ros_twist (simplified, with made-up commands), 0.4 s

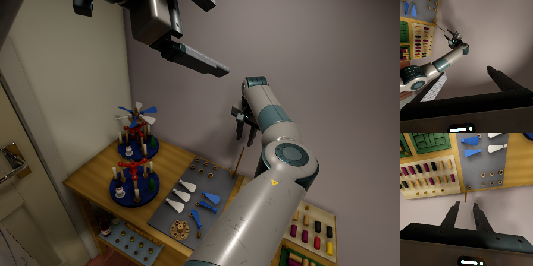R 835 -67 1066, 22 -3 -98, 9 100 -1, 42. L 518 -39 1504, 87 -20 -44, 46 64 61, 128. Base. Camera 163 -259 1610, 66 40 -63, 60 -79 12

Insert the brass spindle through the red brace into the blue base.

right_twist: {linear: {x: 0.005, y: -0.003, z: -0.019}, angular: {x: 0.02, y: 0.00, z: 0.01}}
right_gripper: {position: 0.042}
left_twist: {linear: {x: 0.000, y: 0.000, z: 0.000}, angular: {x: 0.00, y: 0.00, z: 0.00}}
left_gripper: {position: 0.128}
cmd_vel: {linear: {x: 0.000, y: 0.000}, angular: {z: 0.000}}
